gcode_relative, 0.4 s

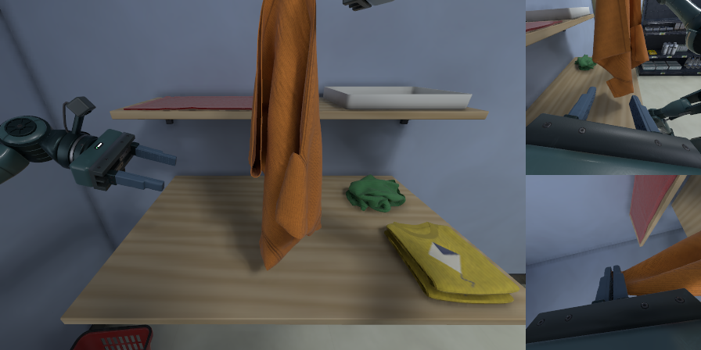R 473 -40 1332, 61 79 -9, -5 -8 -100, 3. L 469 189 1045, 8 -94 -33, -96 1 -27, 60. Base. Head 0 28. Camera 121 0 1222, 88 0 -47, 0 -100 0

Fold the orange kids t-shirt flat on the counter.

T1 G91 G1 X0.9 Y-0.8 Z-0.1 A-0.2 B0.8 C-2.2 S3.3
T2 G91 G1 X-2.0 Y-2.9 Z1.4 A-1.4 B0.3 C1.6 S57.3
